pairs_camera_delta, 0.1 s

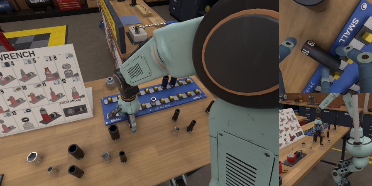R -44 110 627, -1 65 76, -28 -73 62, 74, tips 0 -71 147, 28 16 147, -28 16 146. Base. Camera 565, 0 -66 -75

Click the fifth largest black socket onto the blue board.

position x=+0 y=+0 z=+0 grip=-13 thumb thumb_x=+0 thumb_y=+0 thumb_z=+0 index index_x=-9 index_y=-5 index_z=+0 middle middle_x=+10 middle_y=-6 middle_z=+0 | base forward=+0 left=+0 turn_left=+0.0
